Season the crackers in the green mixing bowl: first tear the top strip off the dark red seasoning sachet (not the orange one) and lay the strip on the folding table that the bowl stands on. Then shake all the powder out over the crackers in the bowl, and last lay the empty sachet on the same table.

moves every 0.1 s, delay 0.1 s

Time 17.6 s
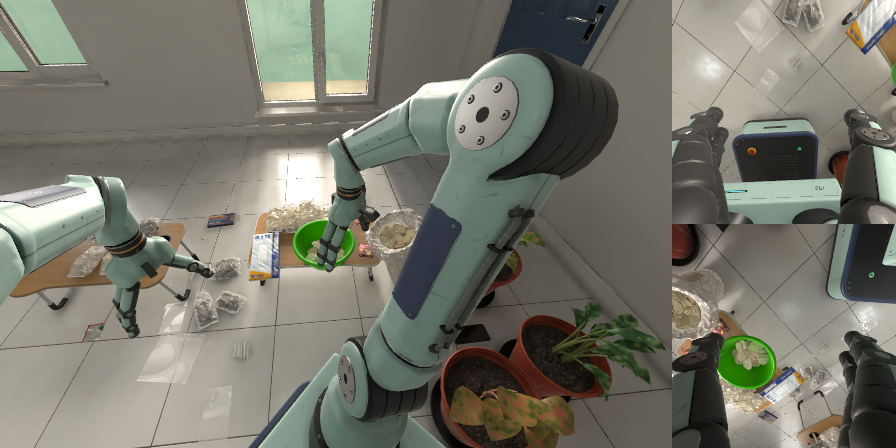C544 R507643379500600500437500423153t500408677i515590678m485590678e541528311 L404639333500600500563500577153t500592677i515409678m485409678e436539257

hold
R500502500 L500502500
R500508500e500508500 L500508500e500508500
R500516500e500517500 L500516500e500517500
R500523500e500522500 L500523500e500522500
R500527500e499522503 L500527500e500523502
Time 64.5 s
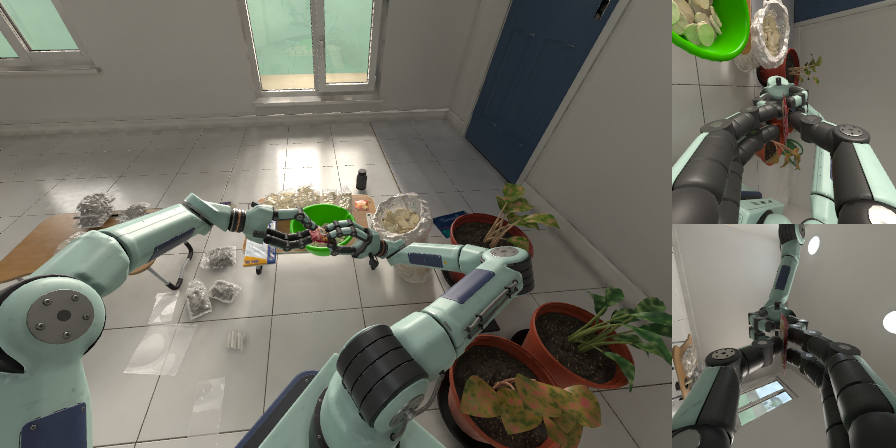C544 R495644387418447478551415514000t500488676i515511678m485511677e600631347 L479636384587543524542410512015t500519677i515482678m485482678e415574285

Lt500495500i500505500m500505500
Lt500495500i500505500m500505500
Lt500499500i500505500m500505500
Lt500501500i500505500m500505500
Lt500491496i500506497m500506497
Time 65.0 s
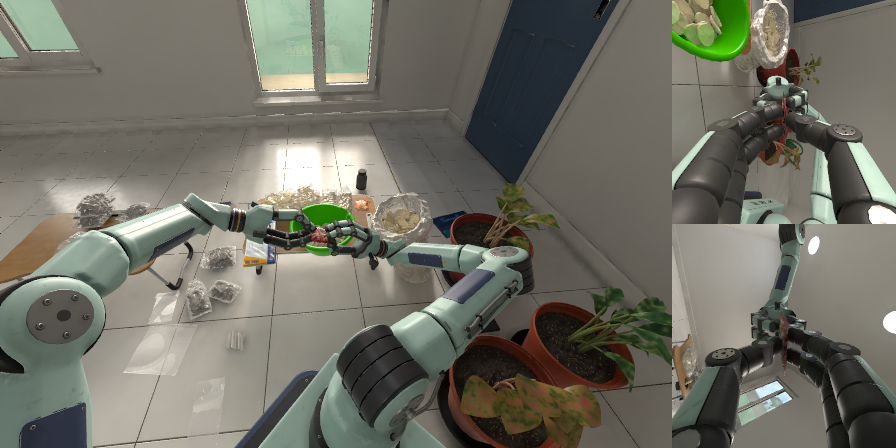C544 R495644387418447478551415514000t500488676i515511678m485511677e600631347 L479636384587543524542410512002t500513677i515489678m485489678e415574284

Lt500482491i500510494m500511494
Lt500475487i500515492m500515492
Lt500478488
Lt500479489m500516492
L500499500502500500500
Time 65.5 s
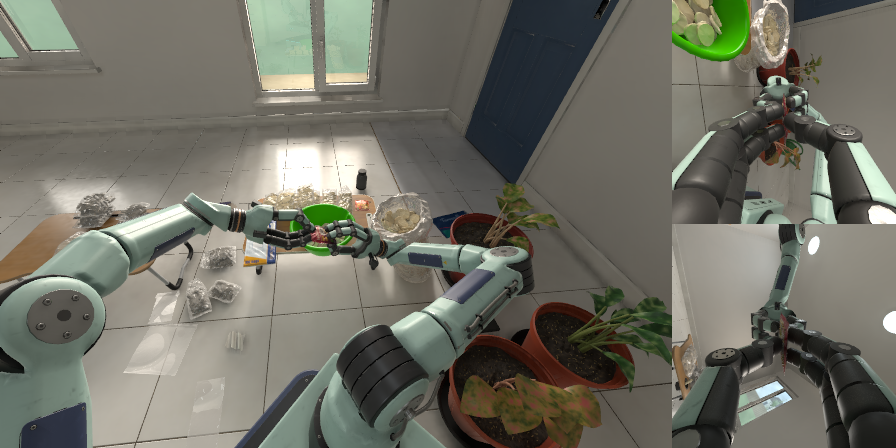C544 R495644387418447478551415514000t500488676i515511678m485511677e600631347 L479636384587544524542410512000t500511676i515491677m485491678e416574285

L499498499505499501500
L498497497508497502500
L497495496511496503500
R501500500 L495493496513495503500
L494493495513495502500
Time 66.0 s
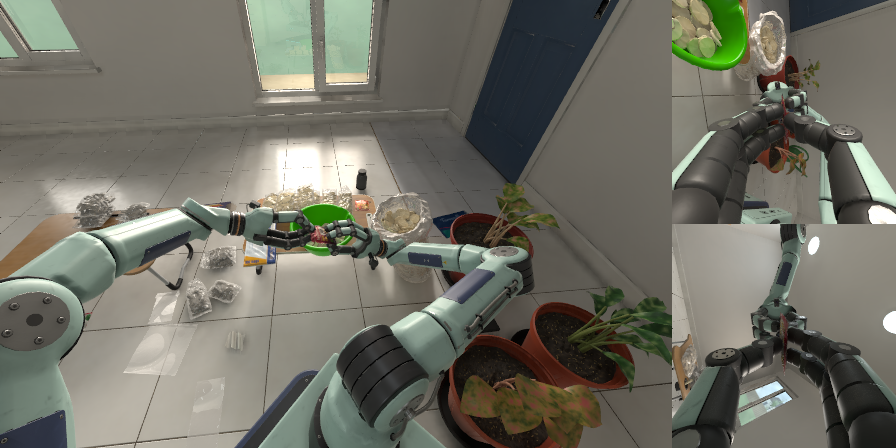C544 R495644387418447477551415514000t500488676i515511678m485511677e600631347 L479635384585543532544410503000t500511676i515490678m485491677e413570280

L490492494510496501500
L484491493507498501500
L485491495504499501500
L492495497
hold
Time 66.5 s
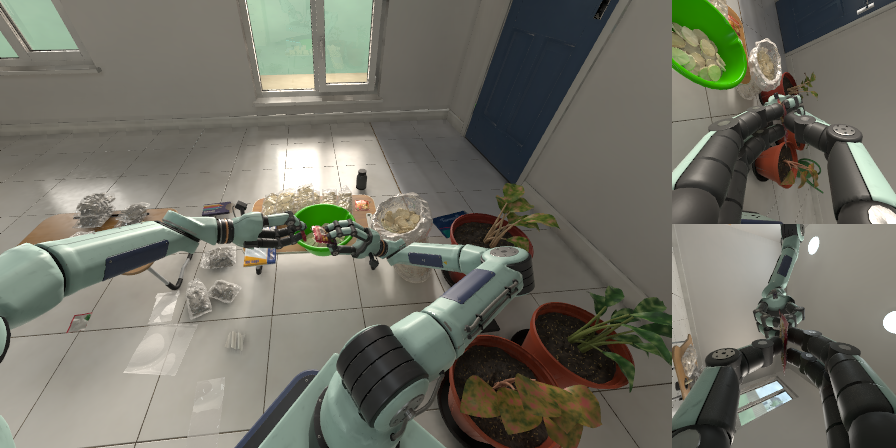C544 R495644387418447478551415514000t500488676i515511678m485511677e601631347 L473630381581539544547412491000t500511676i515490678m485491677e405564272

hold
hold
L491498497
L482498496502500502500
L477510505505499508500
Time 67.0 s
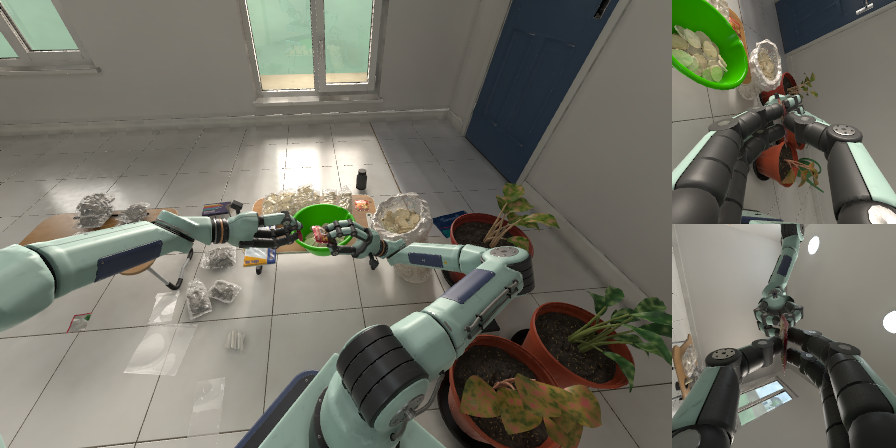C544 R495644387418447478551415514000t500488676i515511678m485511677e600631347 L471630380581539543547412491000t500511676i515490678m485491677e404563271

L479524516508498513500
L481532522510498515500
L482533524511498516500
L483533525511497516500
L482533525511497516500
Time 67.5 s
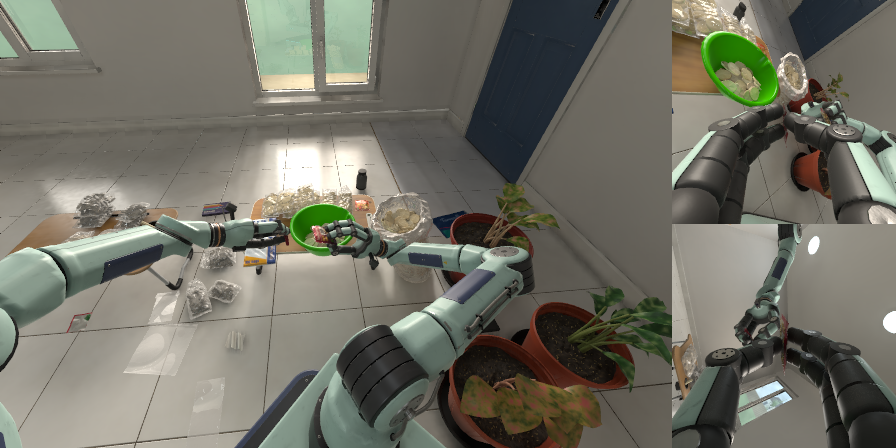C544 R495644387418447478551415514000t500488676i515511678m485511677e600631347 L458644390569550553567429479000t500511676i515490678m485491677e403567274

L482534524511497516500
L483534524511497516500
L483534524511497516500
L483534524511497516500
L482534524511497516500
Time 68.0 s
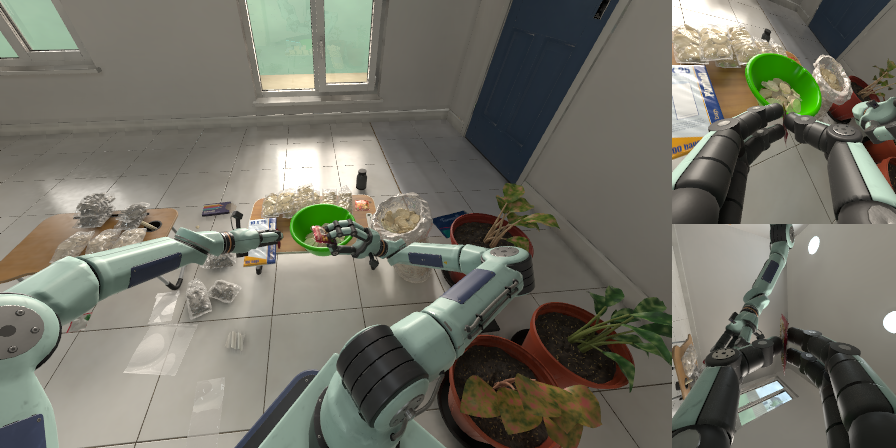C544 R495644387418447478551415514000t500488676i515511678m485511677e600631347 L448662403551555566585456471000t500511676i515490678m485491677e402578280

L483534524511497515500
L483535525511497515500
L484535525511497516500
L487535528511497514500
L492535530509498512500
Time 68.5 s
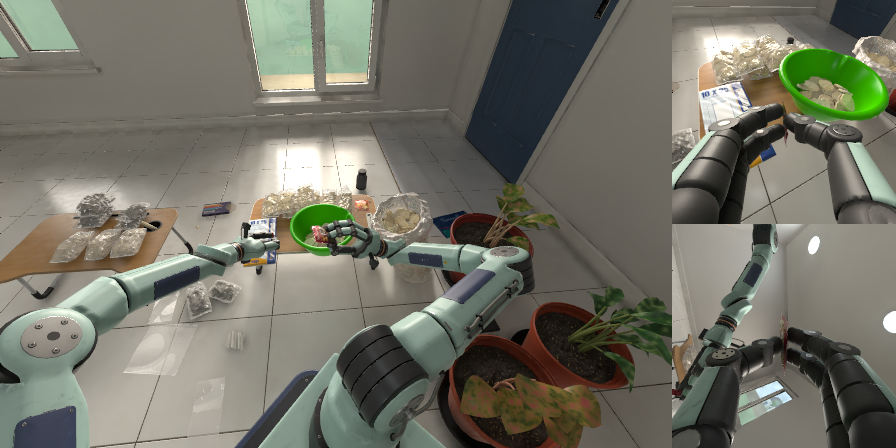C544 R495644387418447478551415514000t500488676i515511678m485511677e600631347 L439681417532553578594488469000t500511676i515490678m485491677e398598287

L501532531506498508500
L508527532504498504500
L511525529
L512522526
L511519522
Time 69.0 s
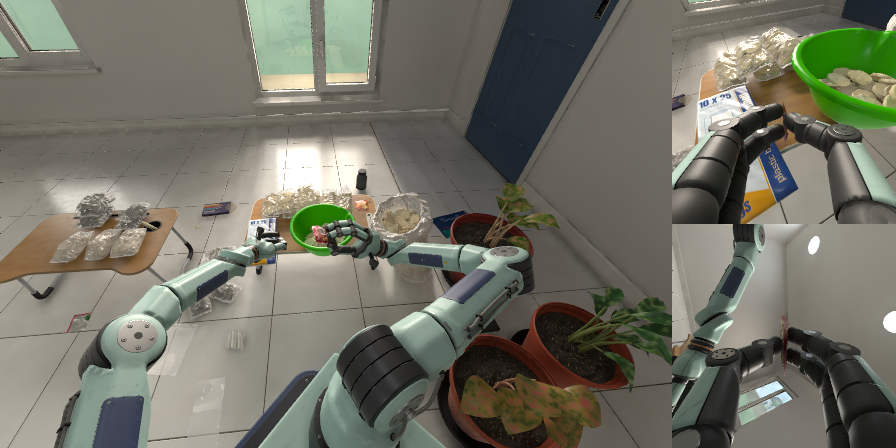C544 R495644387418447478551415514000t500488676i515511678m485511677e601631347 L440695432526550582595500470000t500511676i515490678m485491677e410621296

L508518516
L505514510
L503510505
L502505503
hold
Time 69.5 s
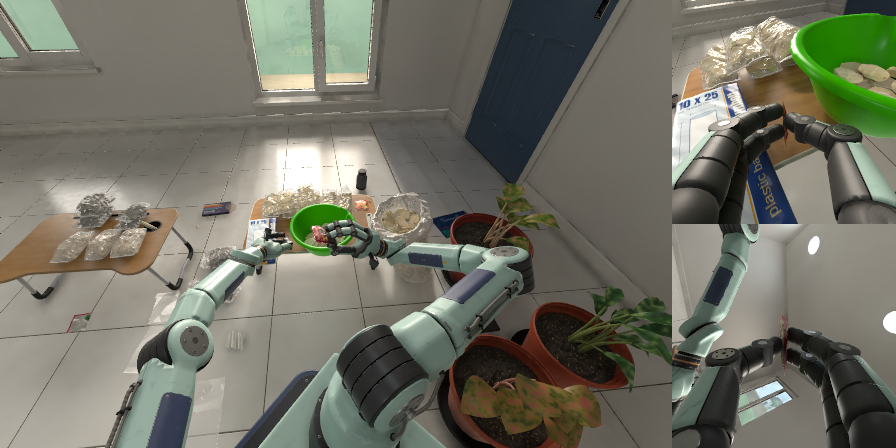C544 R495644387418447478551415514000t500488676i515511678m485511677e600631347 L444704439526550583596500471000t500511675i515490678m485491677e425633300

hold
hold
Lt500480490m500515493
Lt500490496i500507497m500507497
Lt500501500i500500501m500501500
Li500499500m500499500
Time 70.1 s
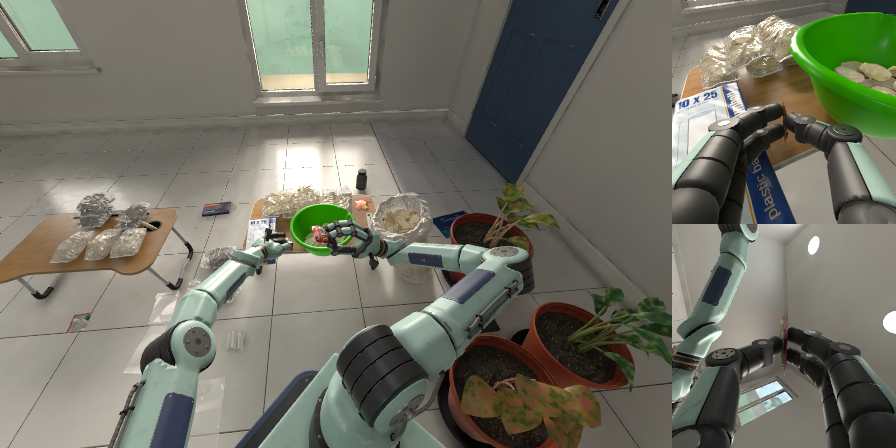C544 R495644387418447478551415514000t500488676i515511678m485511677e600631347 L444704439525550583596500471000t500511676i515490678m485491677e426634300

hold
Lt500500499i500499499m500499499
Lt500501499i500499499m500499499
Lt500505500i500494500m500494500
Lt500510500i500491500m500491500
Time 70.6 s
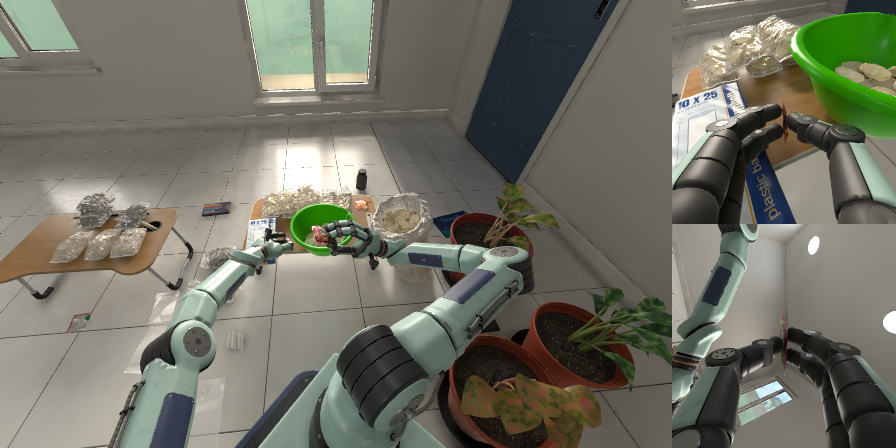C544 R495644387418447478551415514000t500488676i515511678m485511677e600631347 L444704439525550583596500471003t500514676i515488678m485489677e426634300

Lt500508501m500492501
Lt500504501
hold
hold
hold
R504502511500503499500e503510494 L497494494t500502500i500498500m500497500
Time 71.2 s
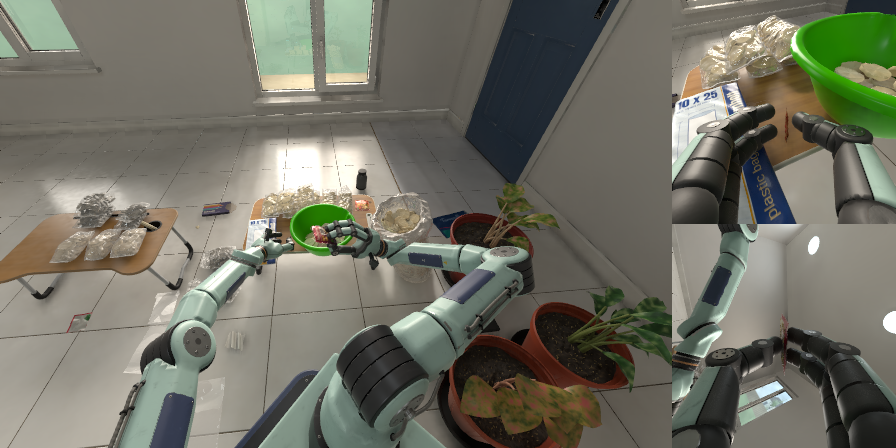C544 R495644387418447478551415514000t500488676i515511678m485511677e600631347 L444704439525550583596500471020t500522677i515479678m485480678e426634300

R508505523500507497500e506518488 L495486487t500505500i500495500m500495500
R512507532500511495500e506515488 L493478482m500495500
R514508537500513494500e504504493 L494476478
R515508541500514494500 L492473474
R515509543499515494500 L491473470
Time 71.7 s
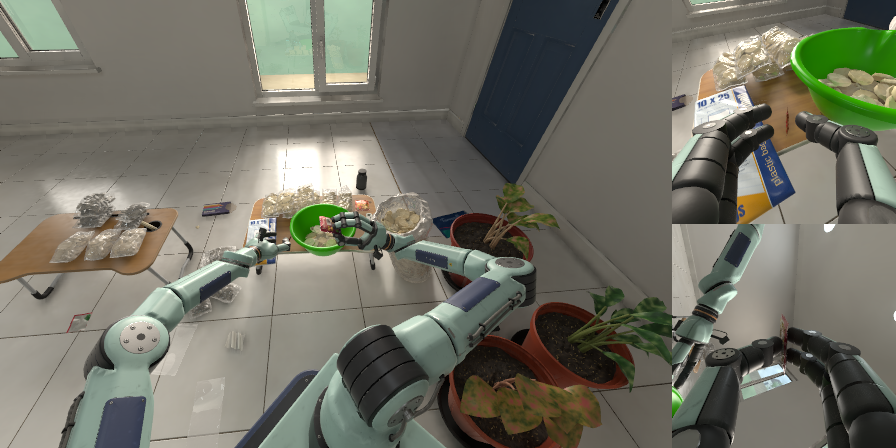C544 R500647403412453491546412506000t500488676i515511678m485511677e603636343 L441695431525550583596500471030t500527677i515475678m485475678e410623296

R515510545499516494500 L490472466
R515510547500517493500 L488470462
R514511547500517492500 L487469459
R513511546499517491500 L486469458
R510512539498515489500 L487470459
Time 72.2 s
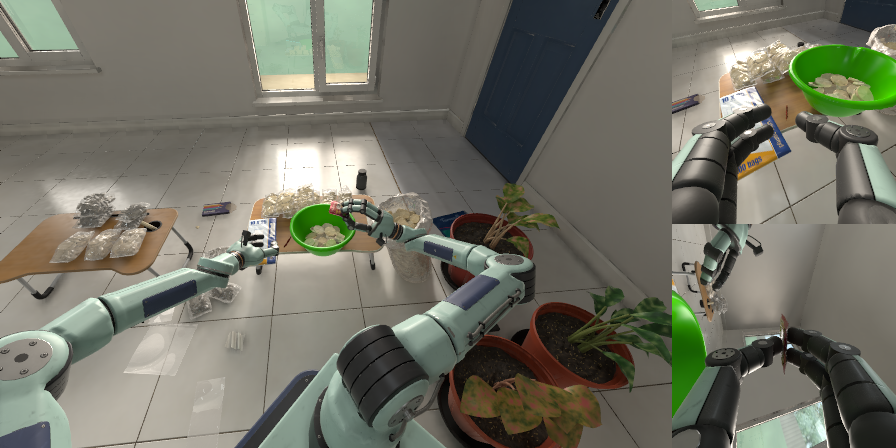C544 R508653428408465517535406494000t500488676i515511678m485511677e602635345 L435679411525550583596500471030t500527677i515474678m485475678e387607282

R504513525496512486500 L487470459
R499514512494509484500 L488473463e478474468
R496514503494506482500 L490479472
R494514500493505482500 L494488482
R493513499493504482500
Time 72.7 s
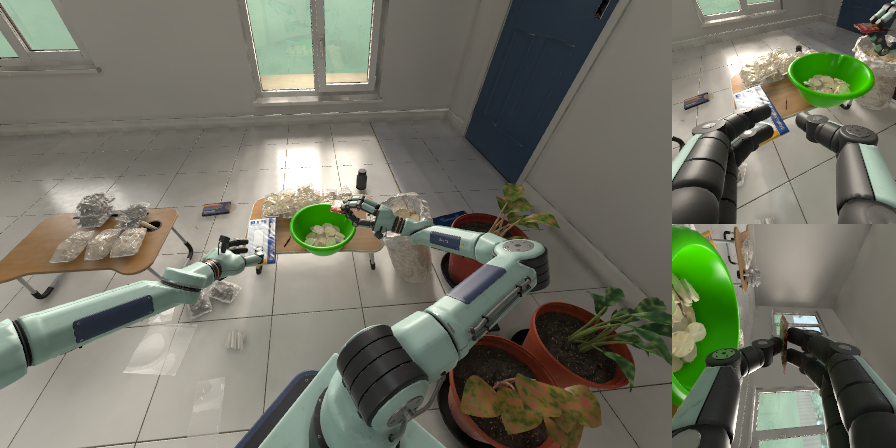C544 R509660438406489533511401497000t500488676i515511678m485511677e603622345 L430666393525550583596500471030t500527677i515474678m485475678e374593265

R492513499493504482500
R490510499493505483500e490455503 L499500500
R489508499493507484500
R487505500492509484500
R486502500492510485500
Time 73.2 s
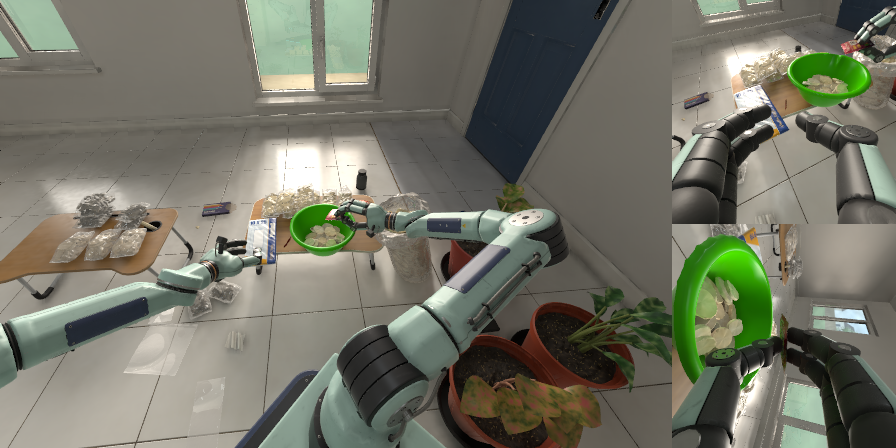C544 R503668438413525542478403512000t500488676i515511678m485511677e599601345 L429664391525550583596500471030t500527677i515474678m485475678e373592263

R485499500492510486500
R486499501492511487500
R485498502492512488500
R486498503491513489500
R486498503491513489500
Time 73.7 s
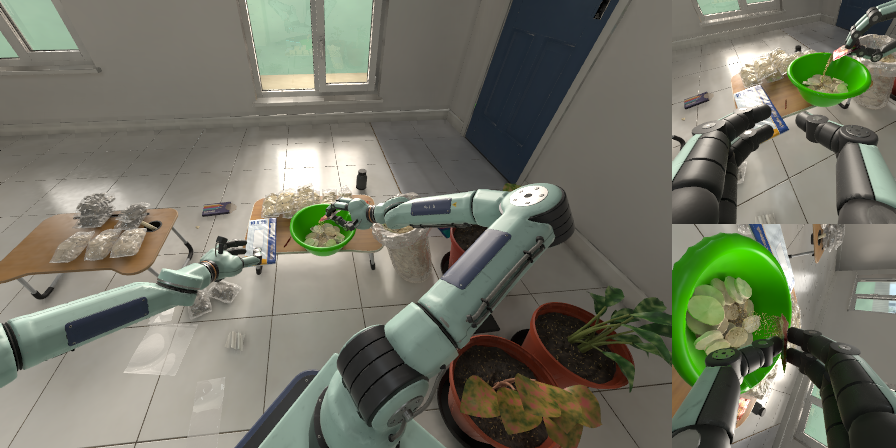C544 R496669439432551552461414532000t500488676i515511678m485511677e593586346 L429664391525550583596500471030t500527677i515474678m485475678e373592263

R487497504491513490500
R488497505490514490500
R489497506490514491500
R490497506490513492500e462470516
R492497506489513492500e460471515
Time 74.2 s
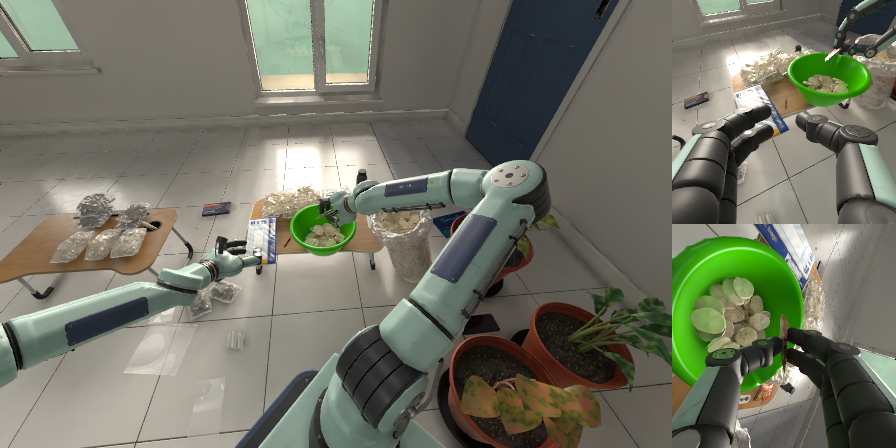C544 R490668441456570555458429557000t500488676i515511678m485511677e583578352 L429664391525550583596500471030t500527677i515474678m485475678e373591263

R493496506489514493500e461475514
R494497506489514494500e465483513
R495497506488514494500e470491514
R495497506488514494500
R495497506488514494500
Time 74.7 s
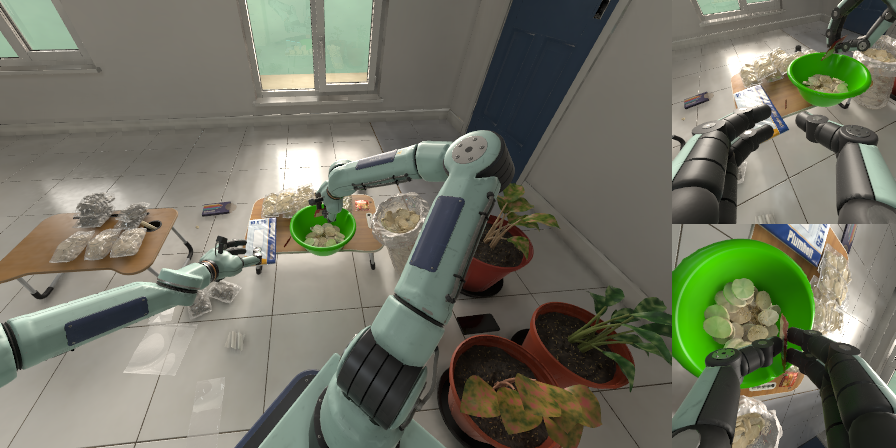C544 R487667444478585547469448579000t500488676i515511678m485511677e565568359 L429664391525550583596500471030t500527677i515474678m485475678e373591263

R496499506489512495500
R497499505492509496500
R499492501495506497500
R499475497
R501477494
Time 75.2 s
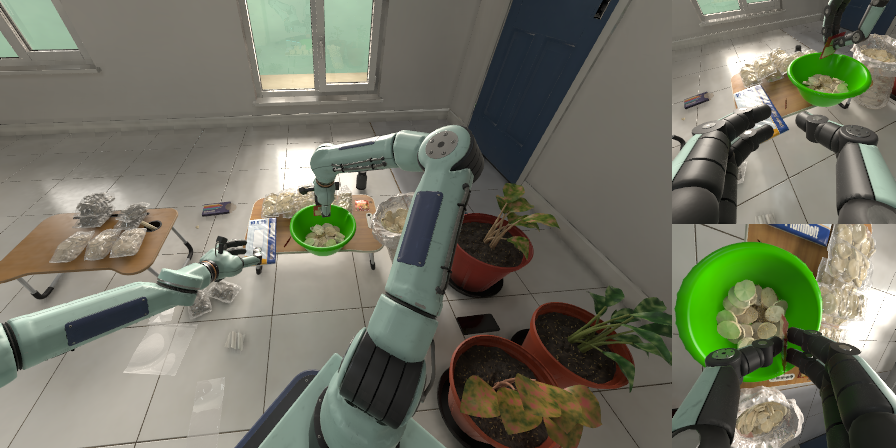C544 R486664446492593536480463591000t500488676i515511678m485511677e554568366 L429664391525550583596500471030t500527677i515474678m485475678e373591263

R502506492
R502519492
R501494493
R501481493
R502506492
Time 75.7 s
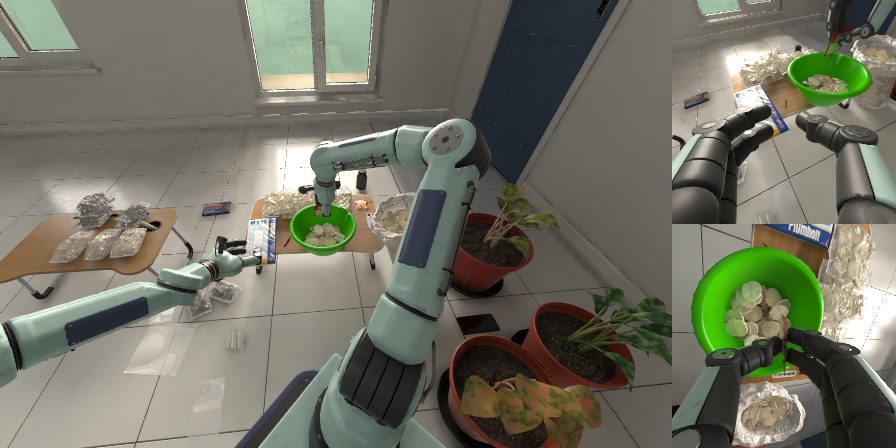C544 R487660442492592537480462590000t500488676i515511678m485511677e554564362 L429664392525550583596500471030t500527677i515474678m485475678e373591263

R502519492
R501494492e503495493
R501481492 L500499500
R502506492
R502526494
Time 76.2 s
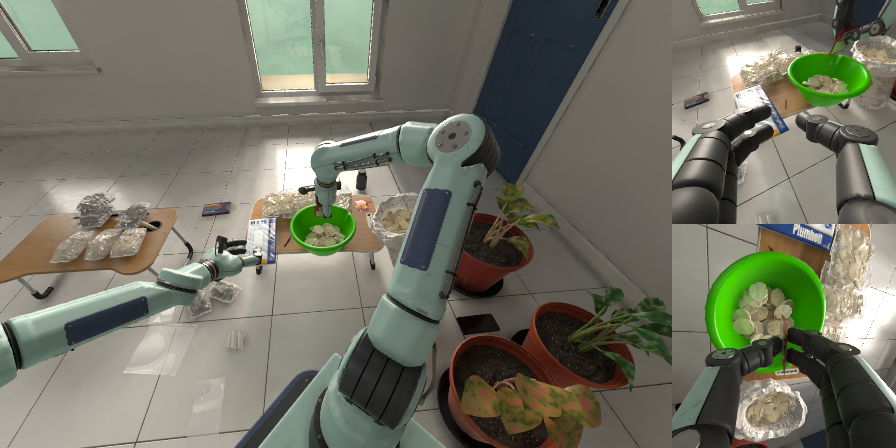C544 R488660438492592537480462590000t500488676i515511678m485511677e555560359 L429664392525550583596500471030t500527677i515474678m485475678e373591263

R500518497
hold
hold
hold
hold
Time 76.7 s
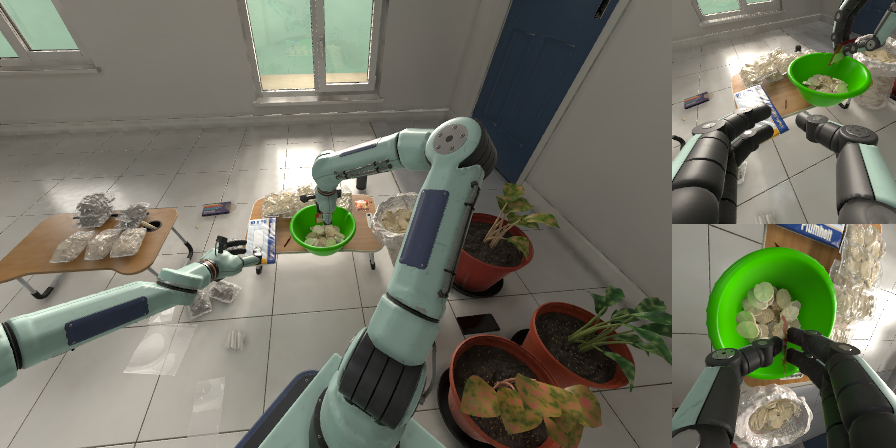C544 R488666437492593537480462590000t500488676i515511678m485511677e555562361 L429664392525550583596500471030t500527677i515474678m485475678e374591263

hold
hold
hold
hold
hold
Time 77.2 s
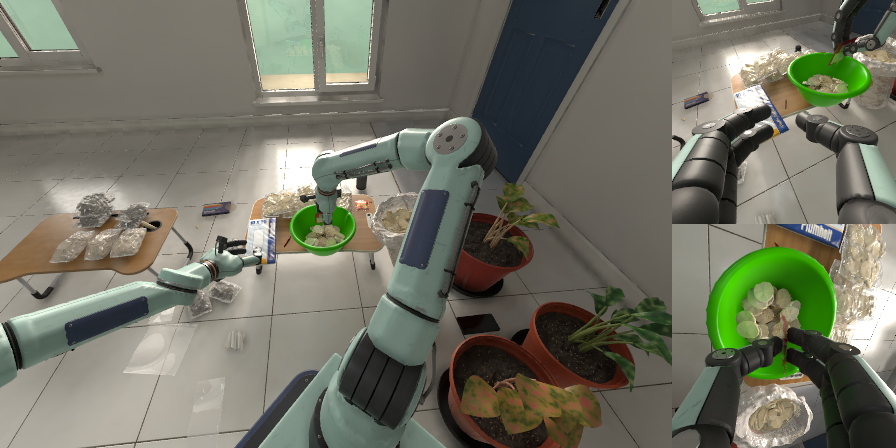C544 R488666437492593537480462590000t500488676i515511678m485511677e555562361 L429664392525550583596500471030t500527677i515474678m485475678e373591263

hold
hold
hold
hold
hold
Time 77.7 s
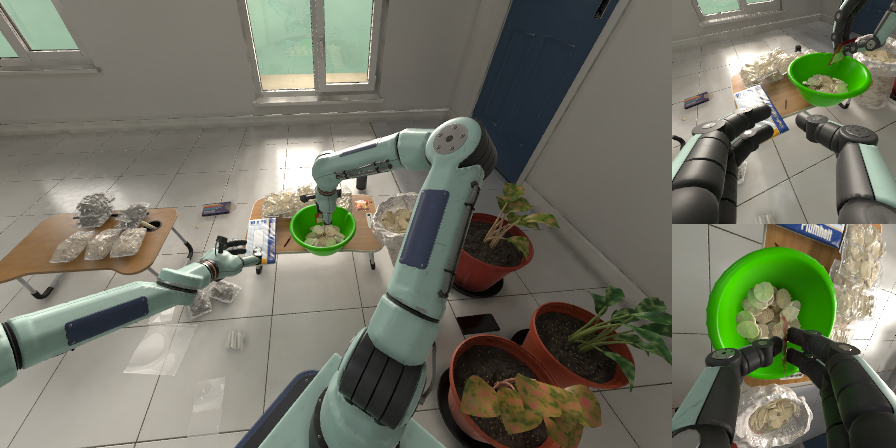C544 R488666437492593537480462590000t500488676i515511678m485511677e555562361 L429664392525550583596500471030t500527677i515474678m485475678e373591263

hold
hold
hold
hold
hold
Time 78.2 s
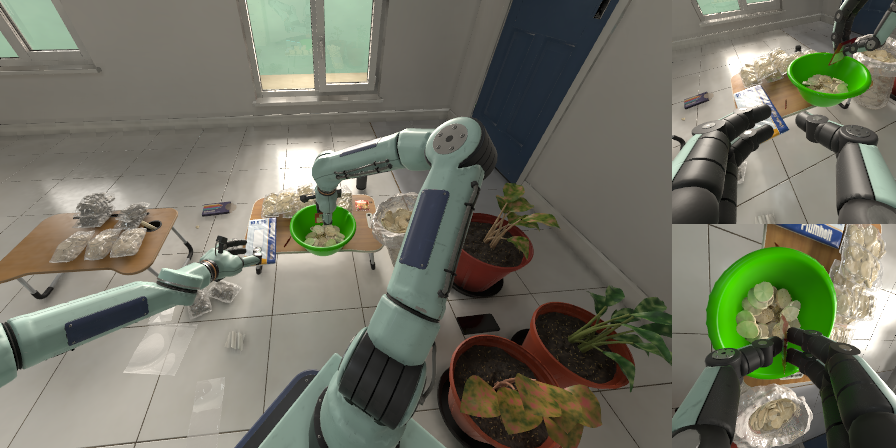C544 R488666437492593537480462590000t500488676i515511678m485511677e555562361 L429664392525550583596500471030t500527677i515474678m485475678e373591263

hold
hold
hold
hold
hold
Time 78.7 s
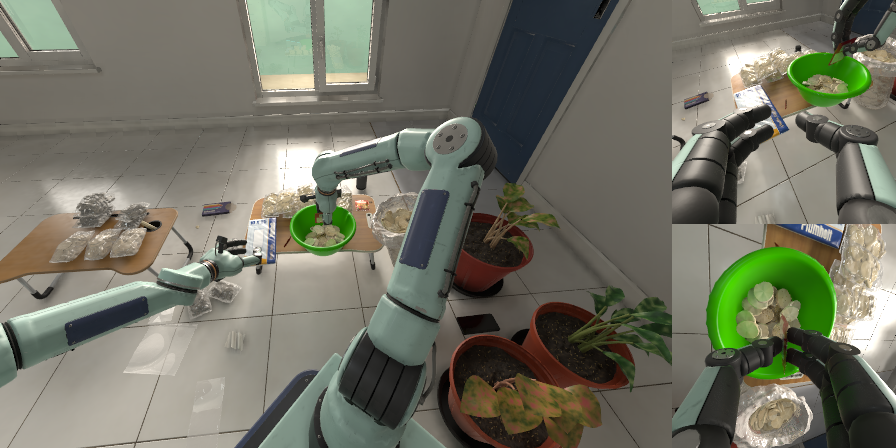C544 R488666437492593537480462590000t500488676i515511678m485511677e555562361 L429664392525550583596500471030t500527677i515474678m485475678e373591263

hold
hold
hold
hold
hold
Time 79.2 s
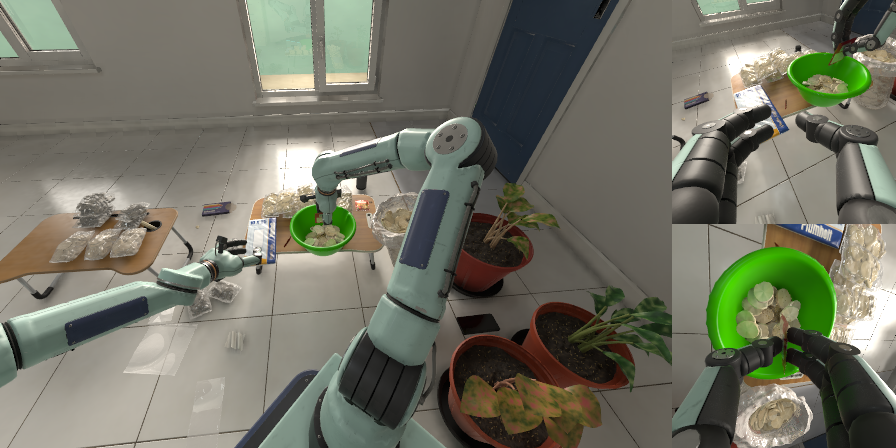C544 R488666437492593537480462590000t500488676i515511678m485511677e555562361 L429664392525550583596500471030t500527677i515474678m485475678e373591263

R509499508
R519498518
R528497528499501500500
R533496535
R536496537499501500500e515521508
